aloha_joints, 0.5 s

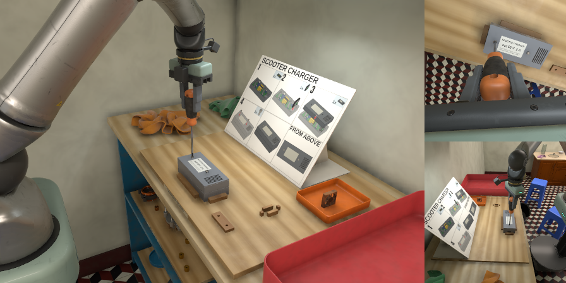R joints 19 38 62 99 -36 65 -150, 503 214 1028, 0 0 -100, 40 -92 0, 32. Torso joints 535. Camera 119 -633 1391, 42 79 -45, 88 -47 1
[0.327, 0.661, 1.074, 1.735, -0.635, 1.136, -2.610, 0.29, 0.535]

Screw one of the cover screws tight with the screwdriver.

[0.166, 0.550, 0.814, 1.734, -0.454, 1.055, -1.683, 0.20, 0.534]
